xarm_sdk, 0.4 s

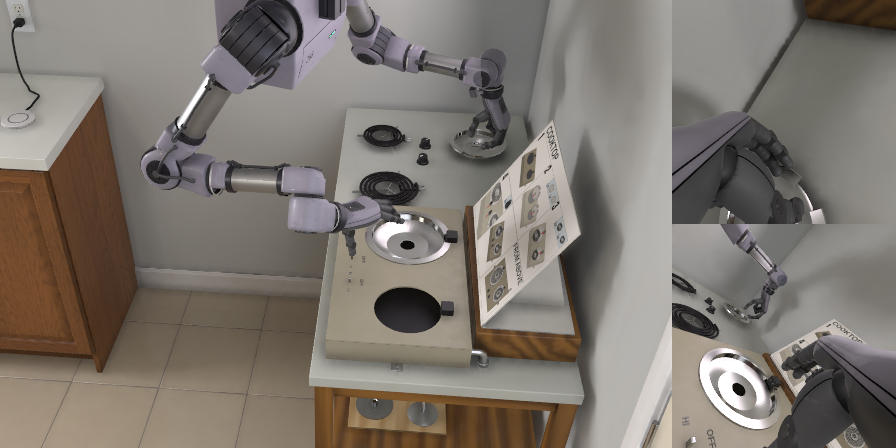R 249 -121 162, 27 34 -90, 42 81 42, 96, tips 15 -12 123, 26 105 124, 5 106 125, -16 106 122, -40 102 103. L 360 486 87, -46 6 -88, -88 11 47, 33, tips 15 -23 124, 23 -70 125, 5 -71 125, -11 -40 66, -27 -38 59. Base. Camera 664 -1399 1219, -29 74 -61, 93 37 1
right.set_servo_cartesian([248.7, -120.6, 162.2, 155.0, 4.3, 150.7])
right.set_gripper_position(850)
right.move_thumb(15.0, -12.1, 123.1)
right.move_index(25.9, 105.5, 124.4)
right.move_middle(5.0, 106.4, 125.3)
right.move_ring(-16.1, 106.2, 121.7)
right.move_little(-39.7, 102.1, 103.2)
left.set_servo_cartesian([360.0, 486.0, 87.2, 152.2, 0.1, -97.2])
left.set_gripper_position(288)
left.move_thumb(15.1, -23.1, 124.0)
left.move_index(22.6, -70.5, 125.5)
left.move_middle(5.0, -70.9, 125.0)
left.move_ring(-11.3, -39.9, 65.7)
left.move_little(-27.1, -37.9, 59.4)
base.move(0.0, 0.0, 0.0)

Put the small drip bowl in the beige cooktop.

right.set_servo_cartesian([249.1, -120.6, 162.2, 155.0, 4.3, 150.7])
right.move_thumb(15.0, -12.0, 123.1)
right.move_index(25.9, 105.4, 124.4)
right.move_middle(5.0, 106.3, 125.3)
right.move_ring(-16.1, 106.2, 121.8)
right.move_little(-39.7, 102.0, 103.2)
left.set_servo_cartesian([360.5, 486.0, 87.4, 152.4, 0.1, -97.2])
left.move_thumb(15.2, -23.1, 123.9)
left.move_index(22.2, -70.2, 125.2)
left.move_middle(5.0, -70.5, 124.9)
left.move_ring(-11.6, -40.3, 65.0)
left.move_little(-27.4, -37.8, 59.5)
base.move(-11.2, 36.1, -2.8)
